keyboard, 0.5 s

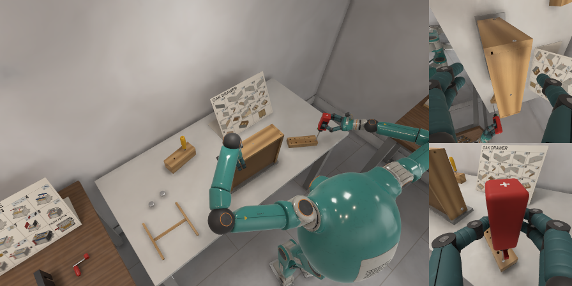R 610 1193 1030, -88 30 37, 38 -3 93, 34, tips 0 -21 142, 12 30 148, -12 30 148. L 80 1067 720, 11 93 34, -44 -26 86, 110, tips 0 64 145, 12 -63 147, -12 -63 147. Base. Camera 1403, -1 80 60, 100 2 0

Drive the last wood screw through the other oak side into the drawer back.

R> f2 w1 x15
